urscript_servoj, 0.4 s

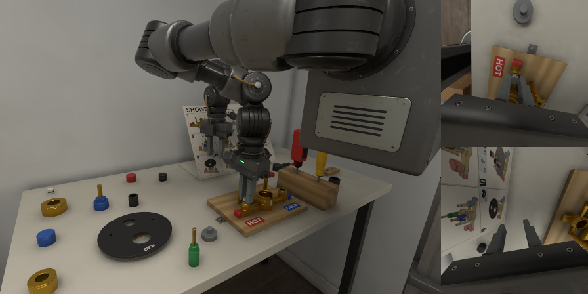R joints 98 -6 -119 76 -63 15 69, 543 -1 112, 0 0 -100, -97 -24 0, 37. L joints 89 5 -116 135 -71 -19 119, 301 99 73, 0 0 -100, 99 -14 0, 16. Torso joints 789. Base. Camera -68 557 386, 69 -66 -29, -68 -73 4
servoj([1.7061, -0.0986, -2.0710, 1.3204, -1.1052, 0.2545, 1.2069]) # right
rq_move(169) # right
servoj([1.5548, 0.0786, -2.0253, 2.3500, -1.2470, -0.3246, 2.0774]) # left
rq_move(217) # left
set_torso([0.789])
set_base([0.000, 0.000, 0.0000])

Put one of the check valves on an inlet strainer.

servoj([1.7129, -0.0970, -2.0656, 1.3284, -1.1099, 0.2564, 1.2117]) # right
servoj([1.5688, 0.0824, -2.0170, 2.3622, -1.2482, -0.3118, 2.0850]) # left
rq_move(183) # left
set_base([0.000, 0.000, 0.0001])
